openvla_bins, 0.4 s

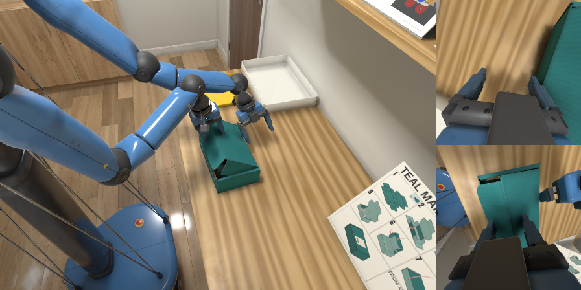R -17 -40 982, 26 58 77, 92 -39 -1, 58. L 162 -45 1080, 42 76 49, -87 49 -3, 93. Base. Camera 867, -2 -66 -75

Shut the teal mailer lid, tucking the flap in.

127 138 139 143 166 94 133 128 128 128 128 128 128 255 128 128 128
